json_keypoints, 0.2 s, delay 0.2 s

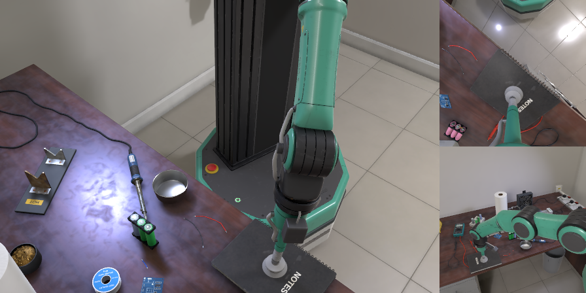R 509 -423 8, 5 -17 -98, 50 86 -12, 0. Camera 777 -700 706, -60 37 -71, 53 85 -1
{"arm": {"points": [503.3, -402.8, 126.4, 504.1, -431.5, 9.5, 514.2, -414.4, 7.1]}}

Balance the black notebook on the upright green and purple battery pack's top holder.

{"arm": {"points": [504.9, -403.8, 126.5, 506.0, -433.5, 9.8, 516.1, -416.4, 7.3]}}
